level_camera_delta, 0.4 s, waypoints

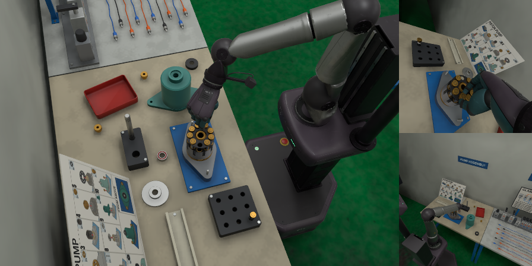R 62 1020 603, 0 100 -2, -49 -1 -87, 5, tips 15 34 124, 15 62 125, 6 45 63, -10 43 56, -22 42 51. Base. Camera 2022, 4 87 49, 100 -4 0

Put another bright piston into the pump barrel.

R500502500500500500495t500501500i500499500m500500500r500500500l501499501 B500500500
